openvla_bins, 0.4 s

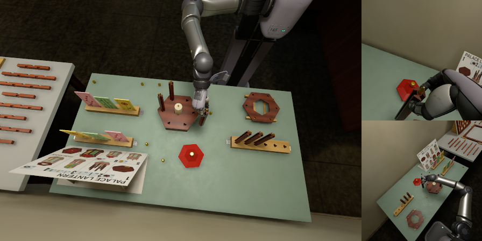R 103 -34 690, 33 49 81, -47 83 -32, 9, tips 13 23 104, 13 52 105, 6 38 52, -8 36 48. Base. Camera 865, 1 -36 -93

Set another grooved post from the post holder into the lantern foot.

54 116 128 128 135 144 0 128 128 128 128 128 128 128 128 128 128 128 128 128 128 128
